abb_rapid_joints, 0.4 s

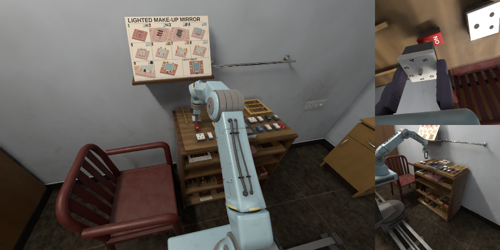R joints 4 50 7 65 -27 78 -103, 705 -14 895, 0 0 -100, -99 12 0, 44. Torso joints 439. Base. Head -11 40. Camera 24 169 1437, 76 -14 -64, -19 -98 0
MoveAbsJ [4.5,49.7,6.6,64.6,-27.4,77.9,-103.0], vmax, fine, tool0;
g_MoveTo 43.6;
Set_torso [438.9];
Set_base [0.0,0.0,0.0];
Set_head [-10.7,39.8];

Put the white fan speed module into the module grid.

MoveAbsJ [5.1,49.1,8.5,65.5,-28.5,77.5,-109.3], vmax, fine, tool0;
g_MoveTo 35.3;
Set_base [0.0,0.1,0.0];
Set_head [-10.8,39.8];
